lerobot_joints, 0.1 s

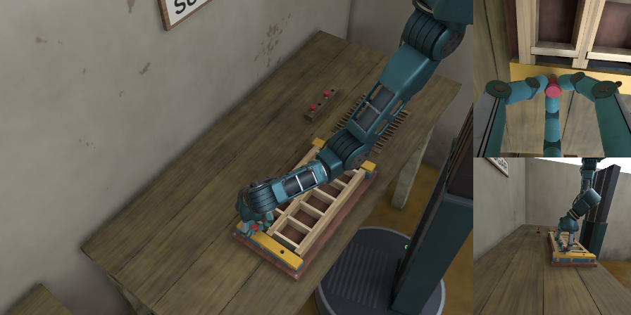R joints -53 31 63 -39 -95 -89, 410 330 91, -1 1 -100, -76 65 1, 14, tips 0 -15 151, 14 8 151, -13 8 151. Torso joints 842. Base. Camera 102 968 1260, 30 -57 -77, -92 -39 -7
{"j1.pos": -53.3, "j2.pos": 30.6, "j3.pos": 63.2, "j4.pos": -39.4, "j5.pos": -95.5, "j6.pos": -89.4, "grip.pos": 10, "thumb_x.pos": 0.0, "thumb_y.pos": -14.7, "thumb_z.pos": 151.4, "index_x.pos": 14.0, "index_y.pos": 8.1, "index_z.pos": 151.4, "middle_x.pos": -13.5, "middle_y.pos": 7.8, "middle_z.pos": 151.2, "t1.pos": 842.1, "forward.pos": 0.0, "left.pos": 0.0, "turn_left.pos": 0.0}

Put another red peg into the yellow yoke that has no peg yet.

{"j1.pos": -53.2, "j2.pos": 31.3, "j3.pos": 59.2, "j4.pos": -39.2, "j5.pos": -93.1, "j6.pos": -87.5, "grip.pos": 0, "thumb_x.pos": 0.0, "thumb_y.pos": 4.2, "thumb_z.pos": 140.5, "index_x.pos": -11.0, "index_y.pos": -5.9, "index_z.pos": 133.4, "middle_x.pos": 11.5, "middle_y.pos": -6.2, "middle_z.pos": 133.2, "t1.pos": 841.7, "forward.pos": -0.2, "left.pos": 0.0, "turn_left.pos": 0.0}
